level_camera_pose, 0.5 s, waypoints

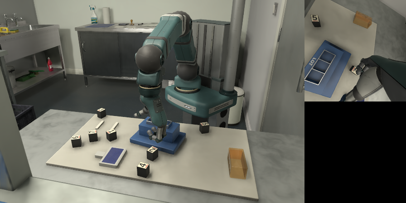R -29 398 660, -45 81 37, 57 58 -58, 61, tips 21 -11 124, 23 64 95, 5 66 100. Base. Camera 1321, -1 41 91, 100 2 0
R493600415455581537557558442061t500500500i500500500m500500500 B500500500

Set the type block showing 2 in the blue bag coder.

R498605408450580533567560456060t494501500
